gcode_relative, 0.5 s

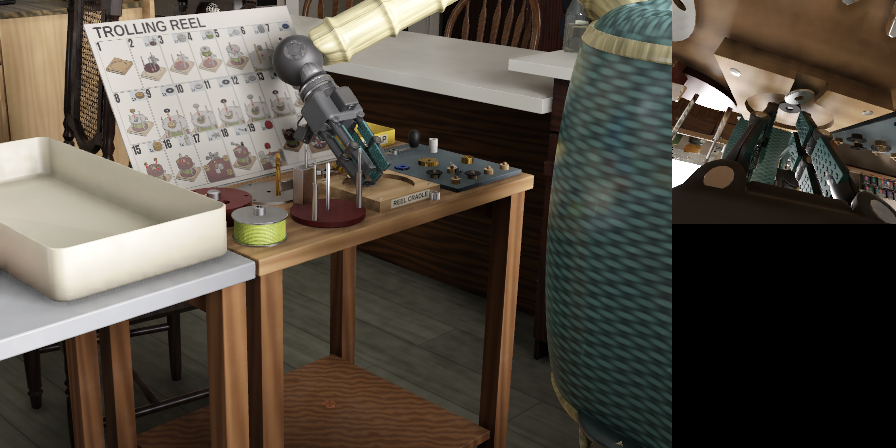R 608 -94 43, -75 7 -65, -9 -100 0, 27. Camera -363 1101 473, 62 -71 -33, -75 -66 1

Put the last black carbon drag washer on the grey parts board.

G91 G1 X-1.1 Y-0.1 Z1.8 A0.0 B0.0 C0.0 S24.4
